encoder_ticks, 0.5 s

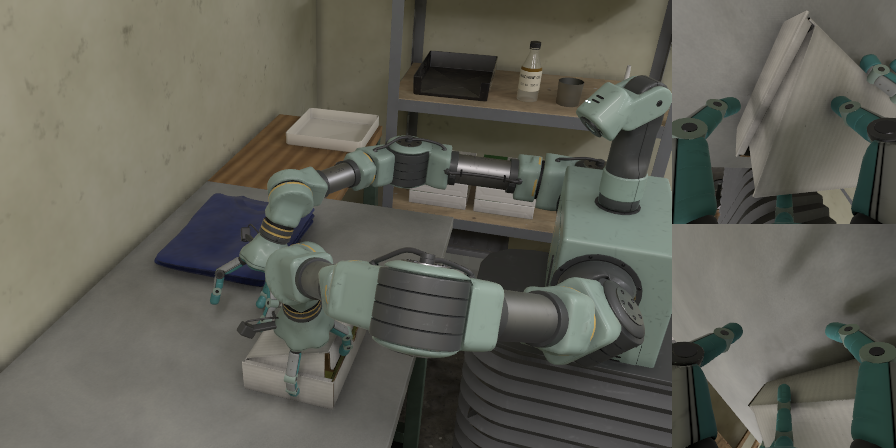R joints 93 0 -91 60 -112 76 18, 636 127 907, 27 36 -90, -87 -30 -38, 104, tips 0 -60 146, 52 30 147, -52 30 147. L joints -47 133 38 111 -71 57 -6, 471 234 924, 8 -32 -94, 86 -46 23, 110, tips 0 66 146, 54 -31 147, -54 -30 147. Torso joints 270. Base. Camera 170 1005 1657, 27 -82 -50, -95 -32 1
3107,2046,1018,2731,773,2915,2247,104,0,-60,146,52,30,147,-52,30,147,1514,3558,2477,3309,1239,2699,1975,110,0,66,146,54,-31,147,-54,-30,147,270,0,0,2048

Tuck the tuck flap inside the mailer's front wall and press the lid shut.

3121,2049,1022,2723,783,2927,2230,105,0,-60,147,52,30,147,-53,33,146,1498,3563,2467,3318,1256,2718,1970,97,0,58,147,54,-31,147,-48,-26,147,270,0,0,2048
